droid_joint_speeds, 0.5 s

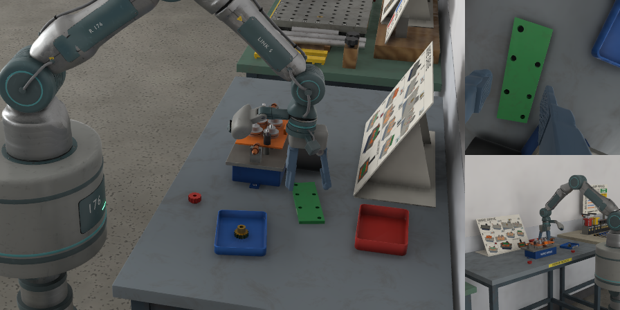R joints -10 46 89 -1 49 -95, 620 105 52, -7 -3 -100, -96 -27 8, 68. Torso joints 208. Base. Camera 867 -1450 941, -22 86 -46, 97 25 2

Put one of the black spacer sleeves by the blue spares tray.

[-0.18, -0.40, 0.26, 0.03, 0.07, 0.54, 0.69, 0.000, 0.000, 0.000, 0.000]
